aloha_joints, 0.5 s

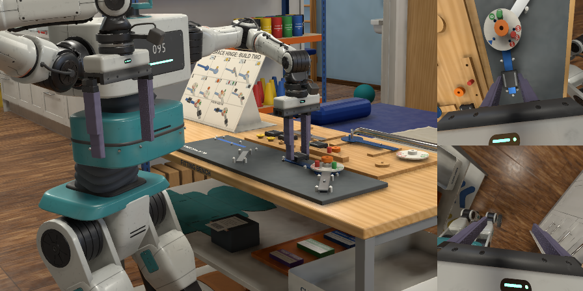R joints -10 110 33 129 -61 93 -132, 303 -319 239, 0 0 -100, 0 -100 0, 128. L joints 84 94 -97 128 82 -80 11, 301 400 43, 0 0 -100, -41 -91 0, 43. Torso joints 336. Base. Camera 1107 -1222 522, -53 81 -24, 84 54 -4
[1.461, 1.639, -1.687, 2.237, 1.433, -1.390, 0.188, 0.34, -0.183, 1.927, 0.568, 2.253, -1.068, 1.619, -2.310, 1.00, 0.336, 0.000, 0.000, 0.000]

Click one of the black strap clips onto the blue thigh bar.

[1.425, 1.624, -1.714, 2.216, 1.399, -1.339, 0.181, 0.26, -0.188, 1.934, 0.570, 2.251, -1.066, 1.615, -2.310, 1.00, 0.336, 0.000, 0.000, 0.000]
